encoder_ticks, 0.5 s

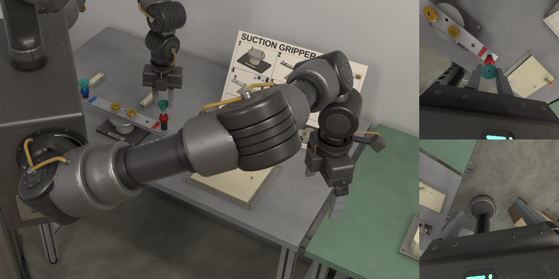R joints 126 25 -126 89 -72 33 148, 573 -268 418, 0 0 -100, 0 -100 0, 110. L joints 93 60 -116 125 -70 -11 -137, 383 380 176, -1 0 -100, 94 -33 0, 31. Torso joints 939. Base. Camera 104 -1017 1311, 22 71 -67, 96 -26 3
3481,2335,612,3056,1231,2418,3735,110,3109,2732,734,3469,1248,1921,489,31,939,0,0,2048

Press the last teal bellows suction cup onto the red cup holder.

3480,2335,611,3056,1231,2418,3735,110,3098,2726,733,3464,1256,1913,488,24,939,0,0,2048
